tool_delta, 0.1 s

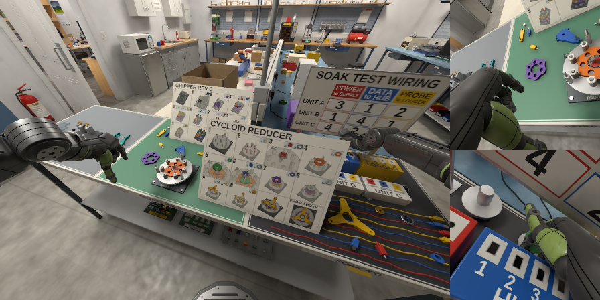R 515 486 508, -10 99 3, 30 0 95, 0, tips 55 104 74, 21 73 125, 3 125 122, -17 74 123, -40 122 86. L -343 365 329, 0 100 1, 14 1 -99, 57, tips 15 2 125, 15 -95 126, 6 -44 74, -10 -40 66, -21 -39 60. Base. Head 0 41. Camera 1398, 0 66 75, 100 0 0

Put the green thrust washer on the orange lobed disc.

R500496496496500500500t500500501i500503500m501497501r500500500l500501498 L500500500500500500499t500500500i500500500m500500500r500500500l500500499 B500500500 E501500
